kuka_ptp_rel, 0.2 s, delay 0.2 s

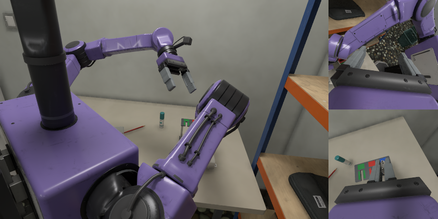R joints 117 -7 32 69 -71 -7 -133, 699 73 945, 63 44 -64, 57 -82 0, 13. L joints 110 45 90 97 129 81 -58, 447 22 1185, -24 -80 -55, -95 6 32, 94. Torso joints 728. Base. Camera -56 -405 1468, 62 62 -49, 73 -68 6

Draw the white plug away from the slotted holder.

R: PTP_REL {A1 2.33, A2 0.94, A3 -0.76, A4 3.98, A5 0.24, A6 1.80, A7 2.23}
R: GRIP(0.0)
L: PTP_REL {A1 -0.02, A2 -0.33, A3 -0.05, A4 -0.28, A5 -0.03, A6 -0.01, A7 0.04}
